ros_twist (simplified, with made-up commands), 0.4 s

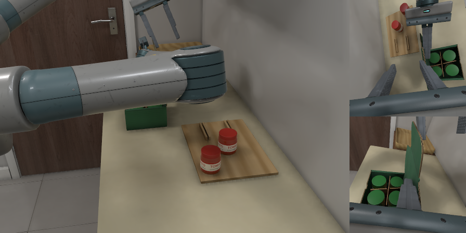R 624 105 994, 46 72 -52, 87 -48 11, 0. L 672 126 1123, 19 -43 -88, -88 31 -35, 66. Base. Camera 144 -929 1455, 41 78 -47, 88 -47 -2

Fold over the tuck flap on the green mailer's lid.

right_twist: {linear: {x: 0.000, y: 0.001, z: 0.000}, angular: {x: 0.00, y: 0.00, z: 0.00}}
right_gripper: {position: 0.000}
left_twist: {linear: {x: -0.086, y: 0.031, z: -0.082}, angular: {x: 0.00, y: 0.00, z: 0.01}}
left_gripper: {position: 0.066}
cmd_vel: {linear: {x: 0.000, y: 0.000}, angular: {z: 0.000}}
